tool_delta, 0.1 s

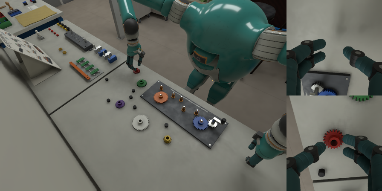R -102 589 677, -3 100 -4, -70 -5 -71, 27, tips 0 -22 145, 12 21 147, -12 22 146. L 323 567 150, 4 100 4, -70 6 -71, 27, tips 0 23 146, 12 -21 147, -12 -22 147. Base. Camera 639, -8 79 61, 99 10 0

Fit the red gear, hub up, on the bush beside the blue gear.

R496499504500499499499t500500500i500500500m500500500 L501500500500500500501t500500500i500499500m500499500 B500500500
